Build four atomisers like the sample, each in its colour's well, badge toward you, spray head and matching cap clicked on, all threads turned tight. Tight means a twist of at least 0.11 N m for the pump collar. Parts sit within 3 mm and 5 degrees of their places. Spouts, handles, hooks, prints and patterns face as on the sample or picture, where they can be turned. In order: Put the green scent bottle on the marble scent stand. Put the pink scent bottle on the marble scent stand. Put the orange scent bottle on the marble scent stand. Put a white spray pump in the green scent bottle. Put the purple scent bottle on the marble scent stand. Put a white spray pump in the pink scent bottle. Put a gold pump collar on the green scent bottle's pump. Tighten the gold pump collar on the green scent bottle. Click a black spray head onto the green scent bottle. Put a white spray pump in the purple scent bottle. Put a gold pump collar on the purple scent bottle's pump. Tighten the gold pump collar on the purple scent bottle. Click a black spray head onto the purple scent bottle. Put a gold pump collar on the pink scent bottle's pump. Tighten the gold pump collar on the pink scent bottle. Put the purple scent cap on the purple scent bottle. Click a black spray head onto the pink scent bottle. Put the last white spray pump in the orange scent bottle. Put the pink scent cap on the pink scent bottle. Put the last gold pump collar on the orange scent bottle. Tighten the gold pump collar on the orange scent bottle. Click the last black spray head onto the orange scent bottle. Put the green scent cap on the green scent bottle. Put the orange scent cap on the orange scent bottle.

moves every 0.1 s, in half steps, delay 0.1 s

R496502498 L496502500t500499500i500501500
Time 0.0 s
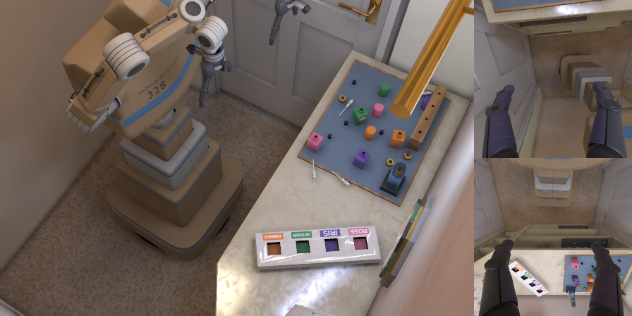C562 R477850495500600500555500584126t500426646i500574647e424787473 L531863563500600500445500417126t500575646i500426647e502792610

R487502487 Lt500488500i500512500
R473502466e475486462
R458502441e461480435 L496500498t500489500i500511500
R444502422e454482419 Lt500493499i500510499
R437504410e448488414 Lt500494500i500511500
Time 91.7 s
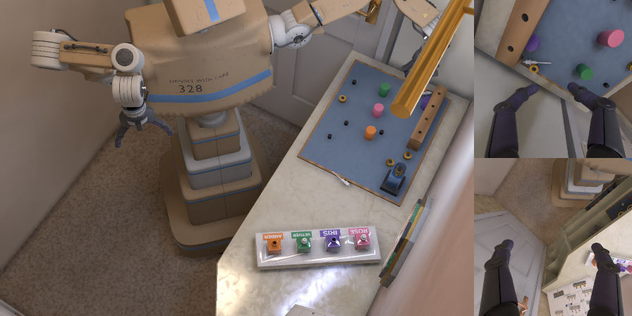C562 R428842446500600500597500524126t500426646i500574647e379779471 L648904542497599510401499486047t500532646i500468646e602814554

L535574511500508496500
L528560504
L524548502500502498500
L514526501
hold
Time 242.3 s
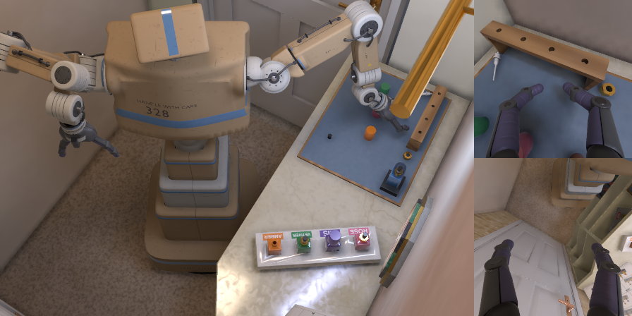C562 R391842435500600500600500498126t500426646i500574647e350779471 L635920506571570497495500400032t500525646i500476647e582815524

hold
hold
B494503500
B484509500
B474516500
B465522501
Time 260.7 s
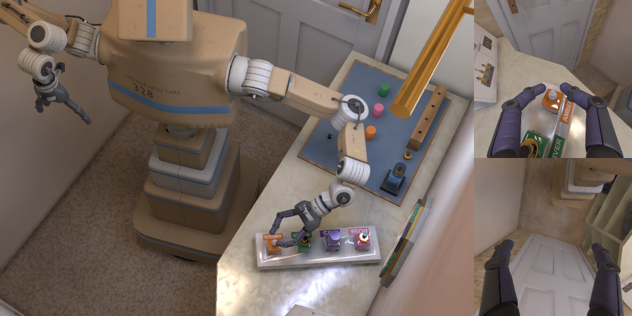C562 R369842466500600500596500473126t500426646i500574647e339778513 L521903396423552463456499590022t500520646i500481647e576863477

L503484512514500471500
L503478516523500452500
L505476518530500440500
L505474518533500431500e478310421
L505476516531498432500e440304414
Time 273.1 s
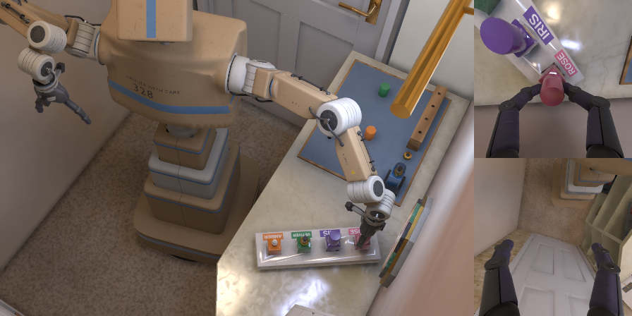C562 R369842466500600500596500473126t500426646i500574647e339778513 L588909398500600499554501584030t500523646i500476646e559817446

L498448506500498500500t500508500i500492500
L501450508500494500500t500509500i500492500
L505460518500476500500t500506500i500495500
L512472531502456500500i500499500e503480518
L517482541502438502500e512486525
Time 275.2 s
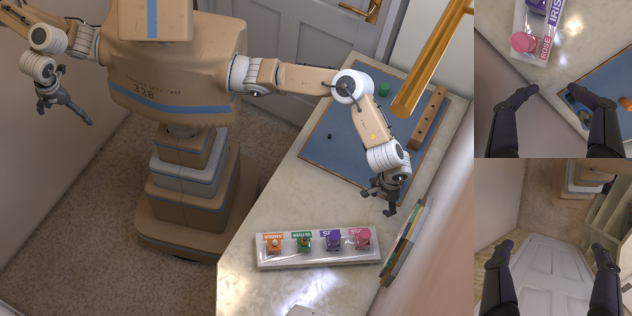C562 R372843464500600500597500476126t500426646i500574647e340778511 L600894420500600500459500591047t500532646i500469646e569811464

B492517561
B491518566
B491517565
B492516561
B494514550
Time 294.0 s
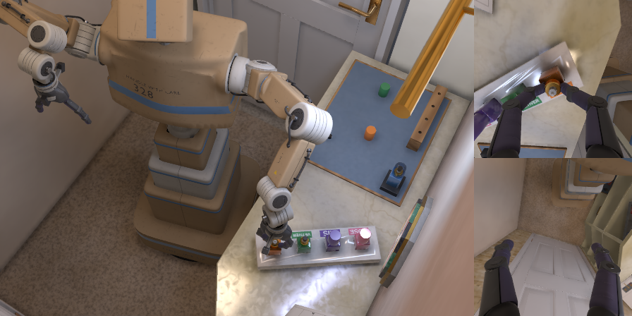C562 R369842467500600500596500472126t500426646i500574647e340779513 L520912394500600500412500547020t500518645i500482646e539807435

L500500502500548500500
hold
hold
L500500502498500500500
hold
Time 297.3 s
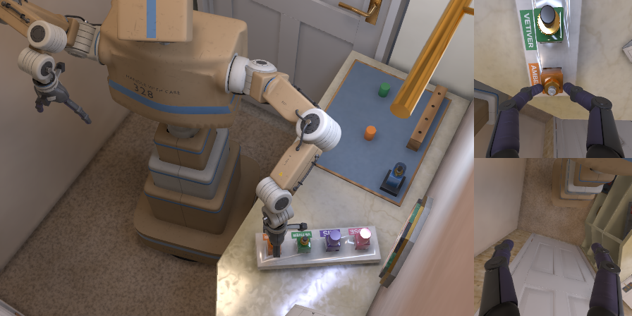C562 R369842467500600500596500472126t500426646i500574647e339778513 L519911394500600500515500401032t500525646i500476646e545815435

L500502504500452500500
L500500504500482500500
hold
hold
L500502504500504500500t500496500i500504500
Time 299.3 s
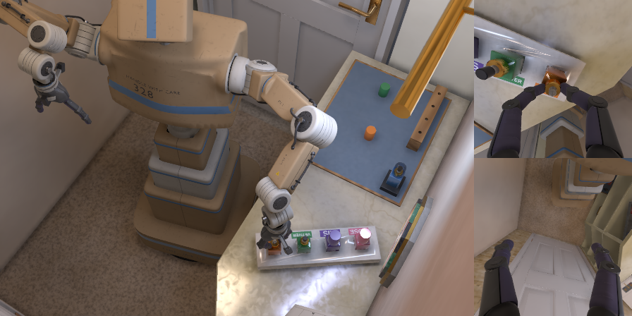C562 R369842467500600500596500472126t500426646i500574647e339778513 L520912394501600500407501464020t500518645i500482646e542811435

L498500502500600502500
L498500504498582500500e492492501
L500500502498546500500
L500500502500516500500
hold
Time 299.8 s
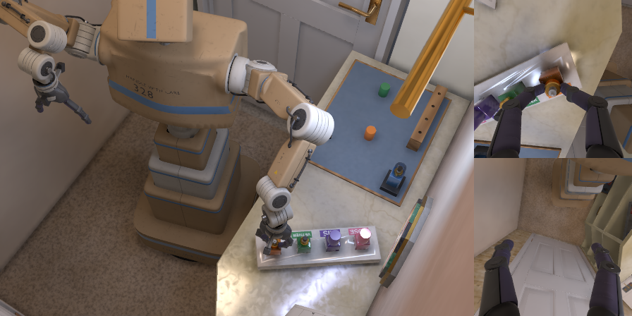C562 R369843467500600500596500472126t500426646i500574647e340779513 L520912394500600500405500533020t500518645i500482646e540808435

hold
L500500502500518500500
L500500502500532500500
L498500502500526500500
hold
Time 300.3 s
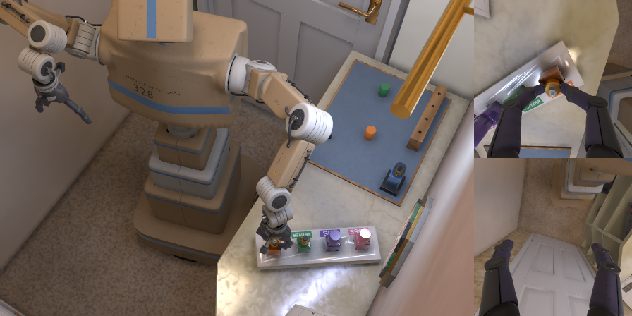C562 R369842467500600500596500472126t500426646i500574647e340779513 L520912394501600500411500546020t500518645i500482646e539808435

hold
L500500502500518502500
L500500502500532502500
L498500502498524500500
hold
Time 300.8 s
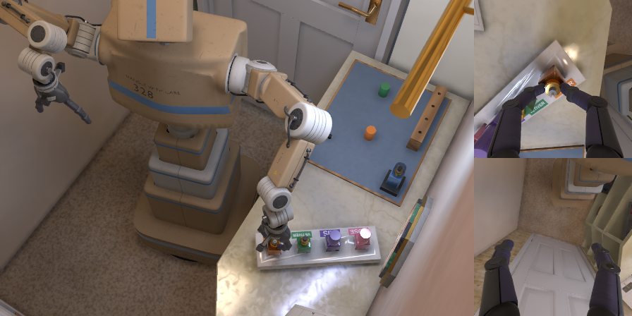C562 R369842467500600500596500472126t500426646i500574647e340779513 L520912394500600500419500559020t500518645i500482646e538807435

L500500504500502500500
hold
Lt500487495i500521491
L498498502t500495499i500507498
L498494502t500501500i500499500
L500480504t500503500i500497500
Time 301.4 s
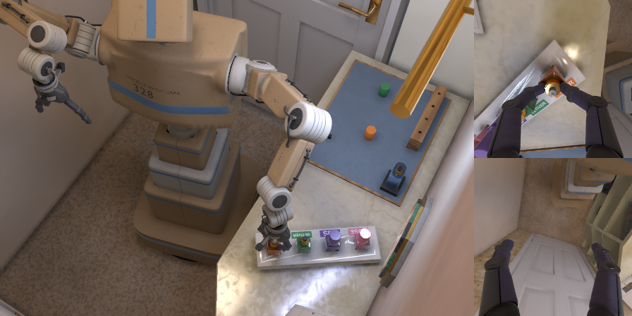C562 R369843467500600500596500472126t500426646i500574647e340779513 L519912394500600500420500560021t500519646i500481646e538807435

L502468506500500500500t500505500i500495500
L507476516500490500500t500507500i500494500
L512490523500474500500
L520506533500452500500
L523520540500434500500
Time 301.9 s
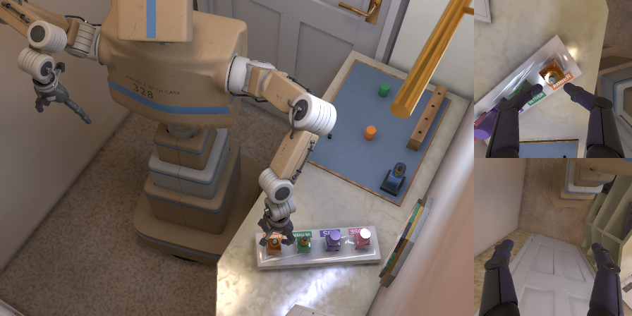C562 R369843467500600500596500472126t500426646i500574647e340779513 L521906397500600500413500550035t500526646i500475646e541803439

L525528542500422500500
L523530540500418500500
L523530540500418500500
L523528538500424500500e535528513
L521526535500438498500e531526512
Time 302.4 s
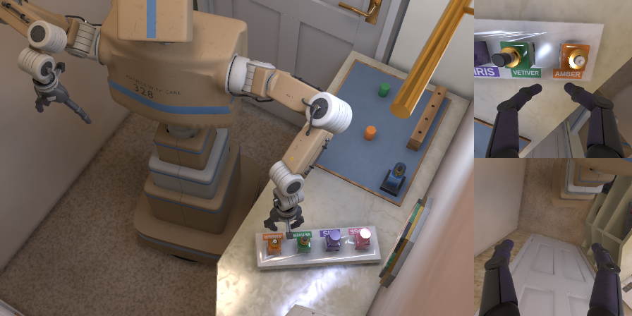C562 R369842467500600500596500472126t500426646i500574647e340779513 L528914408500600500402500480036t500527646i500474646e552809443

L514522527500458500500
L507514518500478500500
hold
L500500502
hold
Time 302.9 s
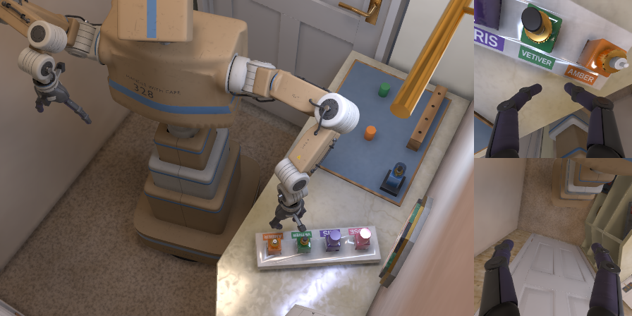C562 R369843467500600500596500472126t500426646i500574647e339778513 L530917412500600500411500455036t500527646i500474646e558813446

hold
B493501504
B481502511
L502500506500500500500 B469503519
B457504526
B448505532
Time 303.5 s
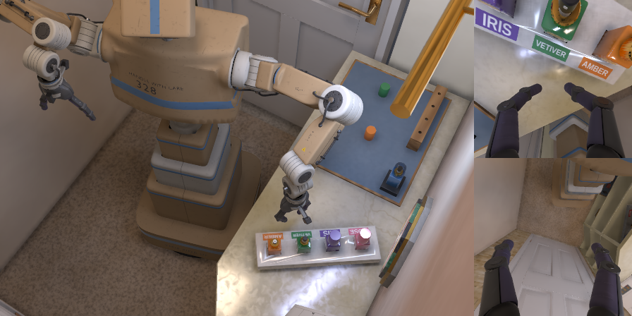C562 R373843471500600500597500475126t500426646i500574647e342778517 L536917421500600500412500452036t500527646i500474646e563813456

B440505536
B438505537
B435506539
B439506537
L498502500 B444505535
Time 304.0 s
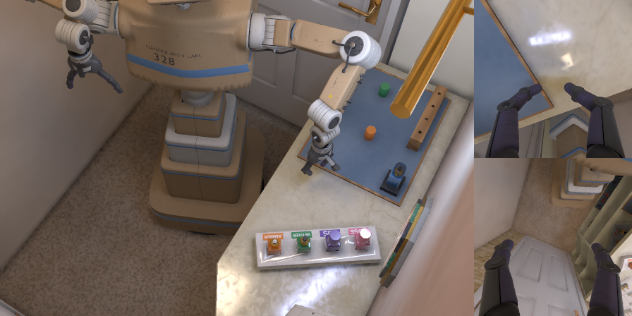C562 R391842492500600500599500488126t500426646i500574647e354778533 L558917464500600500419500441036t500527646i500474646e580813501

B454504529
B463503522
B475503515
hold
hold
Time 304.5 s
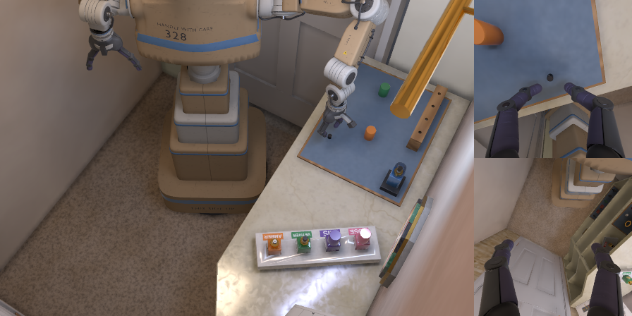C562 R402842509500600500600500498126t500426646i500574647e361779545 L571917498500600500425500434036t500527646i500474646e588813536

hold
hold
hold
hold
hold
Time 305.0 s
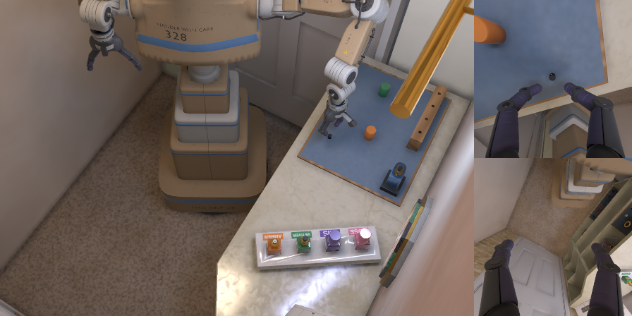C562 R402843508500600500600500498126t500426646i500574647e361778546 L571917498500600500425500434036t500527646i500474646e589813537

hold
L498516500t500496500i500505500
L498532502
L498546502
L500550502t500496500i500505500
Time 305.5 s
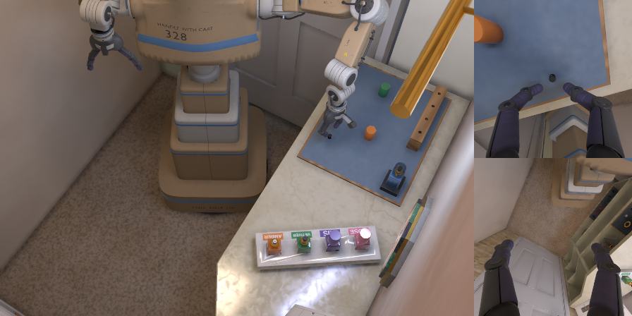C562 R402843508500600500600500498126t500426646i500574647e361778546 L571920497500600500425500434031t500524646i500477646e589815535

L500542502i500505500
L498528502t500496500i500505500
L498512502t500496500i500505500
Li500505500
Lt500496500i500505500
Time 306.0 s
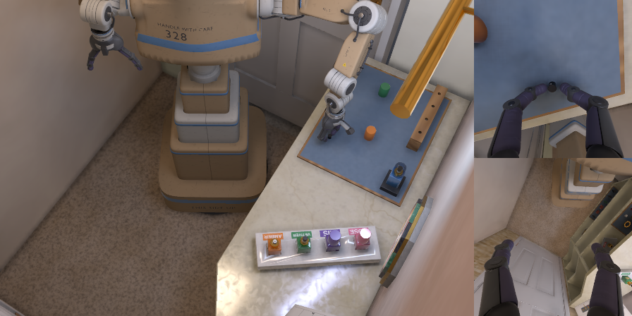C562 R402842508500600500600500498126t500426646i500574647e361778546 L571929497500600500425500434019t500519645i500483646e588819531

Lt500496501i500505500
Li500505500
L498498502i500502500
L498484502t500498499i500506498
L498468500500496500500t500494497i500510496
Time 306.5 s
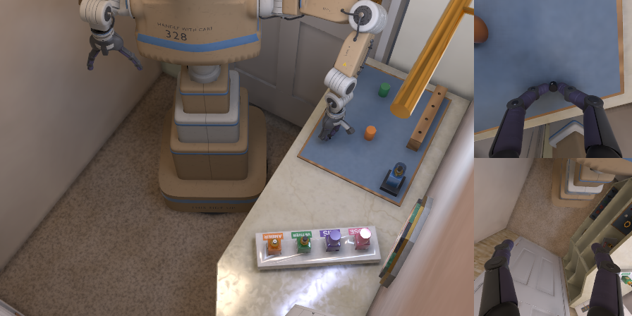C562 R402843509500600500600500498126t500426646i500574647e361778546 L571929497500600500425500434012t500515647i500487647e588819531

L498462496500478500500t500492496i500513494
L497466492500454500500t500492496
L495466484500430500500t500491496i500514494
L493464480500416500500i500513495
L493466480500410498500t500491497
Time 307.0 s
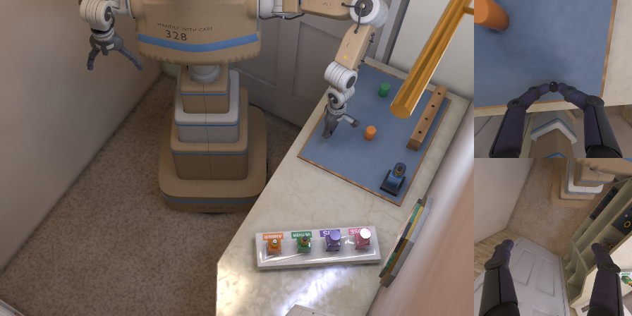C562 R402842509500600500600500498126t500426646i500574647e361778546 L571920495500600500450500414009t500514645i500489646e588815534

L493468480500408500500
L492470478500408500500
L492472478500408500500e491498489
L493474480500406500500
L495474480500406500500
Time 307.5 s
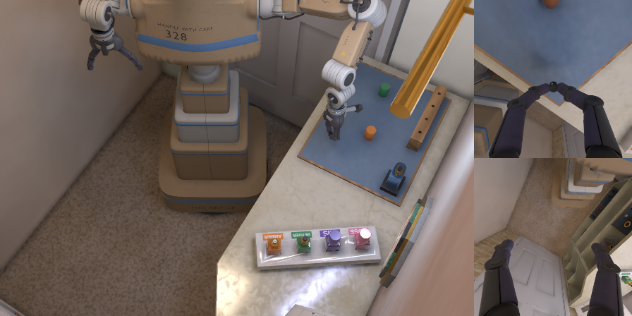C562 R402842509500600500600500498126t500426646i500574647e361778546 L569911489500600500531500405009t500514646i500488647e586813533

L494472478500406500500
L492472478500406500500
L492470477500408500500
L492468475500410500500
L492470477500424500500
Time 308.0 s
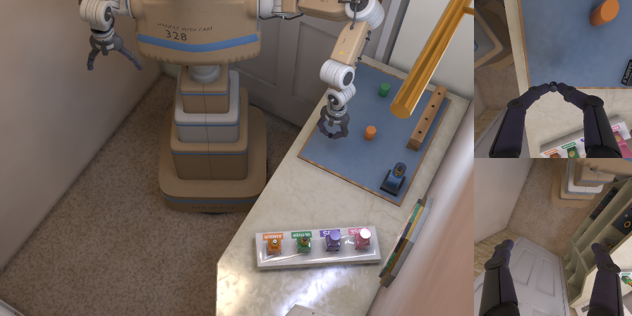C562 R402843509500600500600500498126t500426646i500574647e361778546 L568903483500600500592500461009t500514646i500488647e584811530

L493476482500444500500
L495486490500468500500
hold
hold
hold
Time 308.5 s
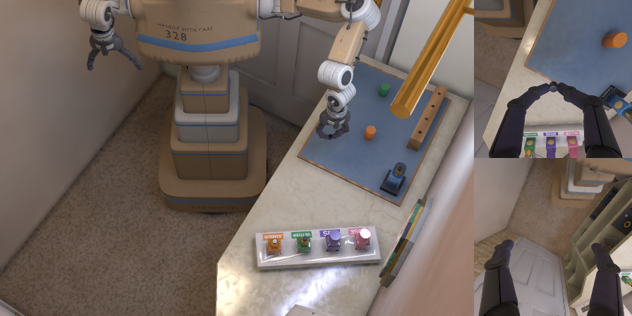C562 R402843508500600500600500498126t500426646i500574647e361778546 L566897478500600500600500504009t500514646i500488647e581809528

hold
hold
L500502504
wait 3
B501500499
B506499496
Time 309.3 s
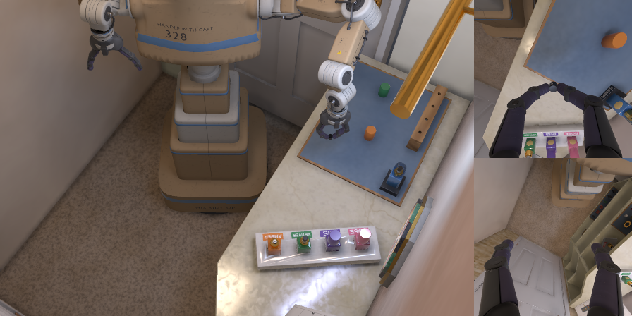C562 R402842509500600500600500498126t500426646i500574647e361778546 L567898479500600500600500504009t500514646i500488647e581809528

B513498492
B519497488
B525496485
B531495481
B536494478
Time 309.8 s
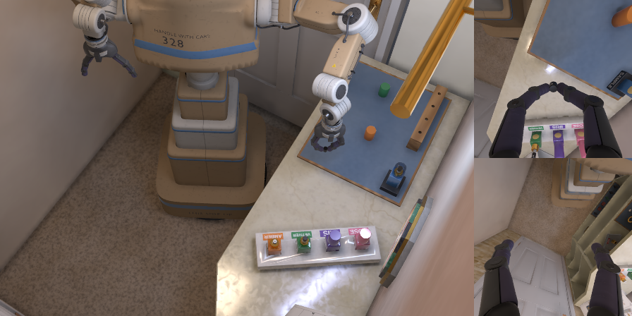C562 R397843501500600500600500494126t500426646i500574647e359778541 L561898465500600500600500500009t500514646i500488647e577809516

B540494475
B542493474
B544493473
B546493472
B544493472
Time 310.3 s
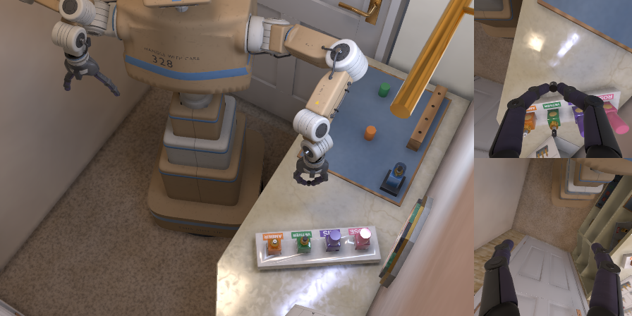C562 R386843486500600500599500484126t500426646i500574647e351778530 L545898434500600500600500490009t500514646i500488647e567809484

B543492473
B541493475
B538494477
B532495480
B527496483
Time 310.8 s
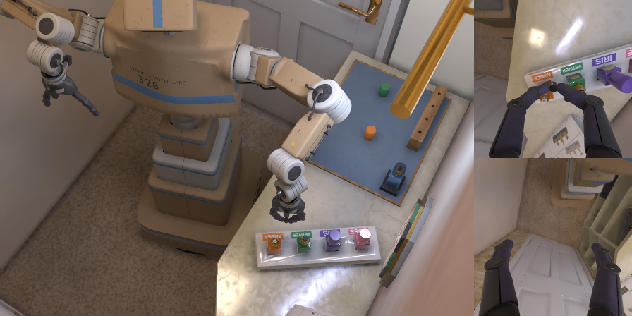C562 R373843471500600500597500475126t500426646i500574647e342778518 L527898405500600500598500481009t500514646i500488647e553809453

B521497487
B514498491
B508499495
hold
hold
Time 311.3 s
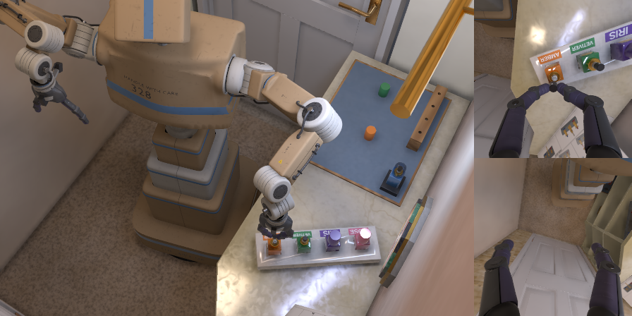C562 R368842467500600500596500472126t500426646i500574647e338778514 L519898395500600500597500477009t500514646i500488647e546809439

hold
hold
hold
L502512500
L506522500498502502500
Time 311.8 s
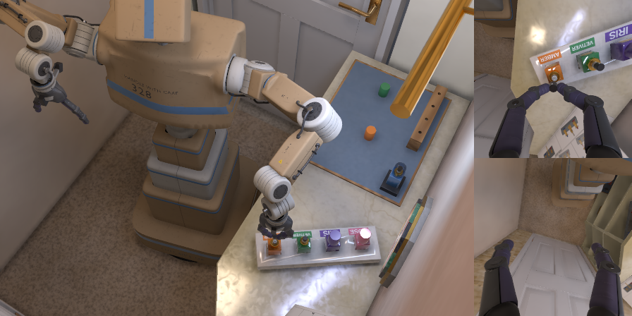C562 R368843467500600500596500472126t500426646i500574647e338778513 L519898395500600500597500477009t500514646i500488647e546809438

L506518500
hold
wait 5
L498500502
hold
hold
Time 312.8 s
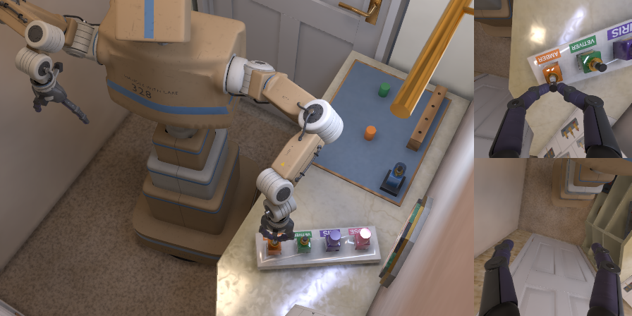C562 R368842467500600500596500472126t500426646i500574647e338778513 L520901394499600499597501476009t500514646i500488647e547811438

hold
L500506502t500487494i500520491
L500512502t500483492i500525487
L500514504
L500514504
L500512502i500525487
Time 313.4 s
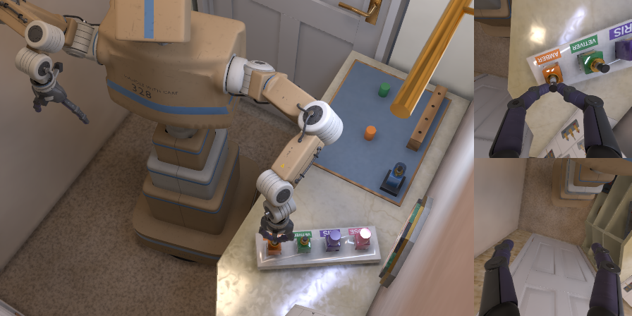C562 R368843467500600500596500472126t500426646i500574647e338778513 L520903394499600499597501476008t500513645i500489646e546812438

L498508502
L498508502
L500508502
L500510504
L500512504
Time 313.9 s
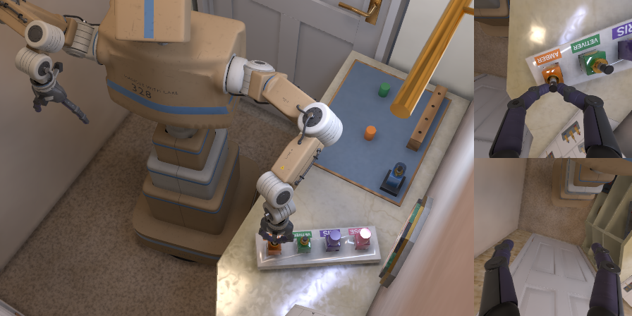C562 R368842467500600500596500472126t500426646i500574647e338778513 L520904394499600499597501476008t500513645i500489646e546813437

L500512504
hold
hold
L502510504t500481491i500529485
L502512504t500477488i500534480
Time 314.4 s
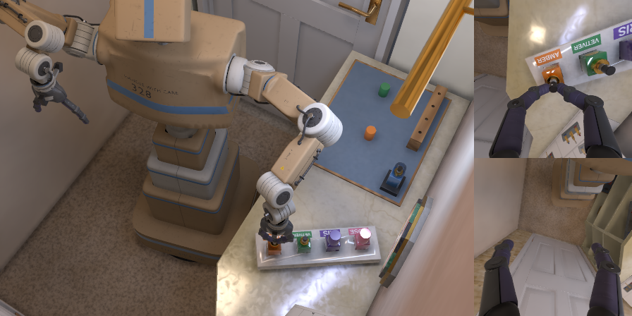C562 R368843467500600500596500472126t500426646i500574647e338778513 L520905394499600499597501476008t500513645i500489646e546813437

L502516504t500476487i500535478
L502518504
hold
hold
L500506504
L500502504
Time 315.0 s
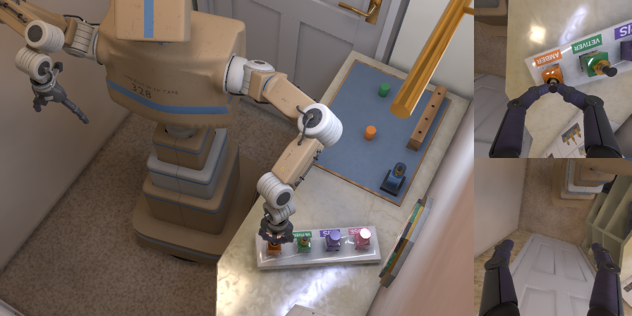C562 R368843467500600500596500472126t500426646i500574647e338778513 L520906394499600499597501476007t500512645i500489646e546813437

L500500504
hold
hold
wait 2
L500498502t500488495i500519492
L500494502t500501500i500501500
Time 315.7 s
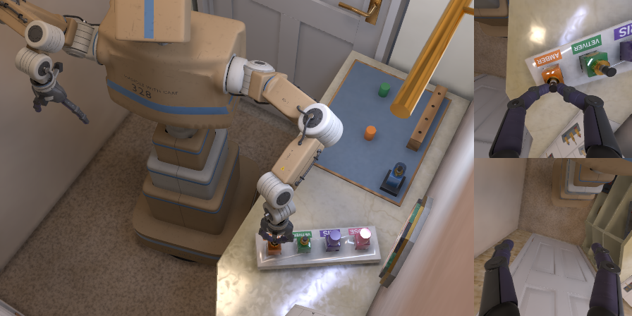C562 R368842467500600500596500472126t500426646i500574647e338778513 L520906394499600499597501476007t500513645i500489646e547813437

L502476504t500502500i500498500
L509460507500498498500t500504499i500496499
L534458522500492498500t500510499i500488499
L565466539500484500500t500521501i500477500
L592486553500476500500t500518501e563492564
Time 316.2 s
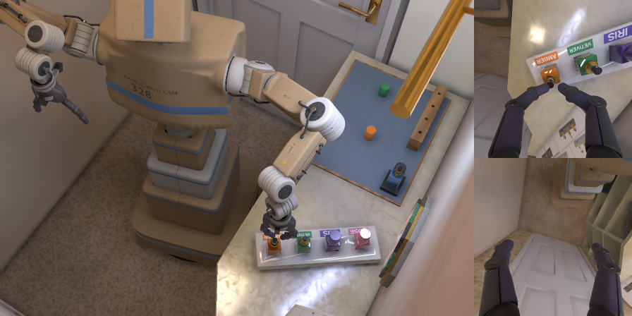C562 R368843467500600500596500472126t500426646i500574647e338778513 L523899396500600499598500479017t500518645i500485646e549810441

L609500564500470498500e564494574
L615508568500468498500i500495500e560498580
L613510568502466500500e550498581
L613510568502462498500e536492578
L617510570502460498500e530490578
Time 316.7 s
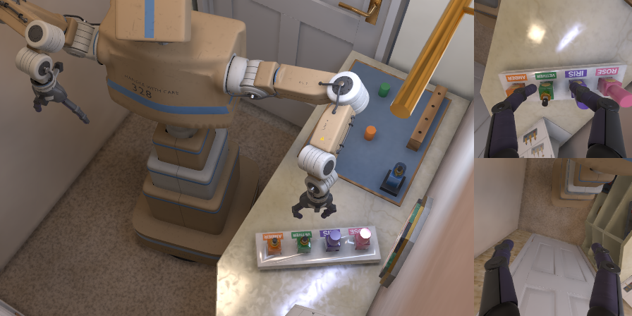C562 R368842467500600500596500472126t500426646i500574647e338778513 L550898412499600499600501505054t500536646i500465646e567810461

L618508572502458498500e521490573
L614506572500456498500
L612508578500456496500
L608508584502454496500
L603508591502454498500
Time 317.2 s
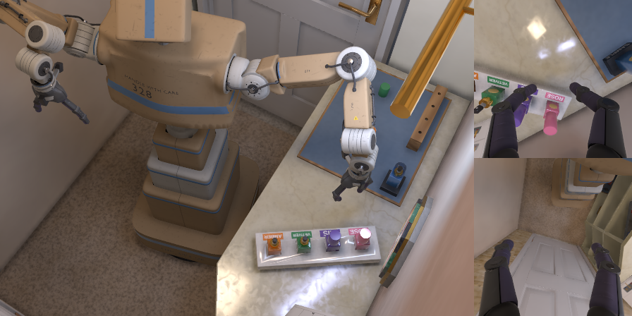C562 R368842467500600500596500472126t500426646i500574647e338779513 L581900431499600499591501542054t500536646i500465646e573809481

L595508593502454498500
L588510600502454498500
L584510608500452498500
L572510613500454498500
L563510620502454498500
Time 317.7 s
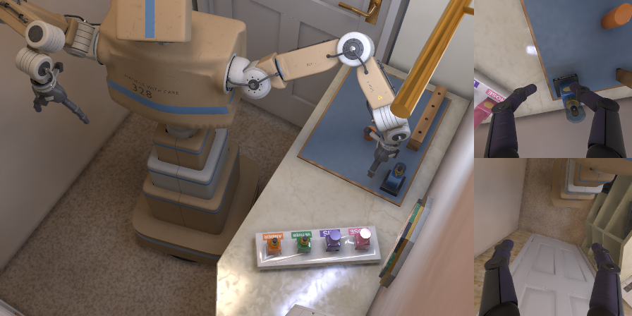C562 R368842467500600500596500472126t500426646i500574647e338779513 L606903456500600499564501576054t500536646i500465646e574809495

L551510625502454498500
L539510627502456500500
L530510632500458500500
L522510633500458498500
L514510633502460498500
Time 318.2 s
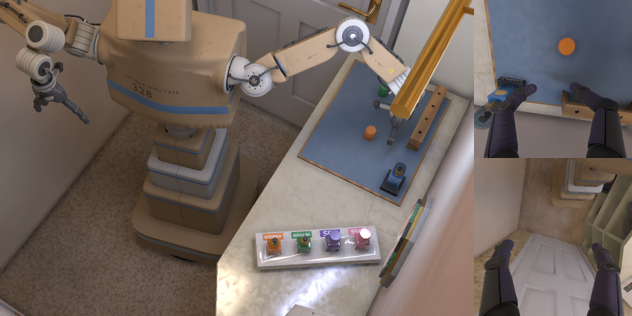C562 R368842467500600500596500472126t500426646i500574647e338779513 L619905489500600499528501596054t500536646i500465646e572811511

L510510632502462500500
L510510632502464500500
L510512632502466500500
L509518626500472500500
L508524616500474500500
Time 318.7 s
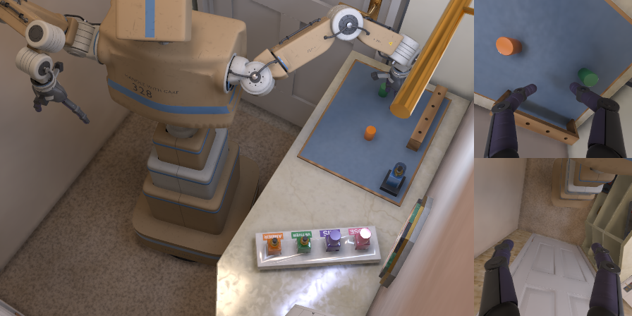C562 R368842467500600500596500472126t500426646i500574647e338779513 L622908525500600500493500600054t500536646i500465646e569816524

L504534584502482500500
L501538544502490500500
L501528516
hold
L498502500502500498500
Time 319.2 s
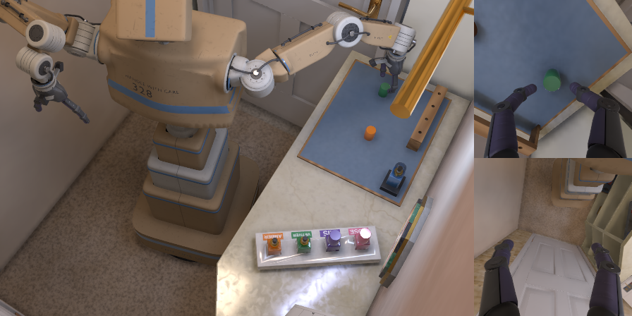C562 R368842467500600500596500472126t500426646i500574647e338779513 L623916544500600499479501598054t500536646i500465646e571827527

hold
hold
hold
hold
L498500498
hold
